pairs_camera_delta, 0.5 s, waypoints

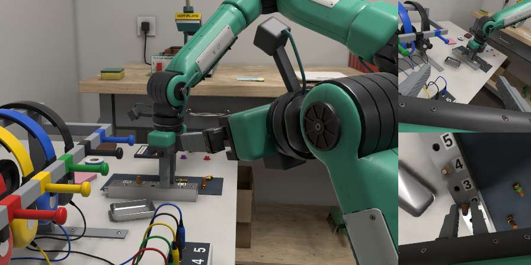R -71 108 970, -3 97 25, 33 -23 92, 20. L 41 -4 543, -43 4 90, 87 -25 43, 110. Camera 391, 1 -97 -25

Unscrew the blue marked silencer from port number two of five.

R: position x=-1 y=-1 z=+1 rotation rx=-1.8 ry=+61.1 rz=+15.9 | L: position x=+0 y=+0 z=+0 rotation rx=+0.0 ry=+0.0 rz=+0.0
